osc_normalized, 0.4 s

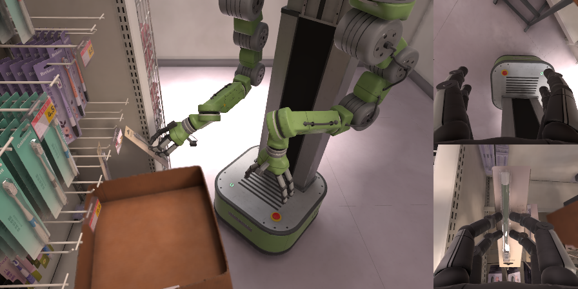R 418 -295 573, 64 -52 -57, 62 78 -1, 10, tips 19 -12 146, 18 13 146, -18 13 146, -18 -13 146. L 277 123 591, 0 0 -100, 0 -100 0, 126, tips 18 74 147, 18 -74 147, -18 -74 147, -18 74 147. Camera 841 398 1320, -54 -49 -68, -68 73 2

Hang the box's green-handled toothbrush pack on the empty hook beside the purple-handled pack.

[0.037, -0.030, 0.065, 0.000, 0.000, 0.000, 1.00, 0.000, 0.000, 0.000, 0.000, 0.000, 0.000, 0.000, 0.000, 0.000, 0.000, 0.000, 0.000, 0.000, 0.000, 0.000, 0.000, 0.000, 0.000, -1.00, 0.000, 0.000, 0.000, 0.000, 0.000, 0.000, 0.000, 0.000, 0.000, 0.000, 0.000, 0.000]
